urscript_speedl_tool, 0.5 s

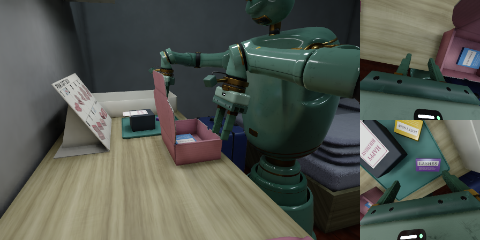R -87 227 1099, -13 99 1, 13 1 99, 110. L 112 215 559, -25 97 -6, -28 -1 96, 44. Base. Camera 355, 0 30 95, 100 1 0

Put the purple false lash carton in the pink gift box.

speedl(in_tool([0.037, 0.061, 0.027, -0.06, 0.01, 0.44]), a=5) # right
rq_move(0) # right
speedl(in_tool([0.000, 0.000, 0.000, 0.00, 0.00, 0.00]), a=5) # left
rq_move(153) # left
set_base([0.000, 0.000, 0.000])
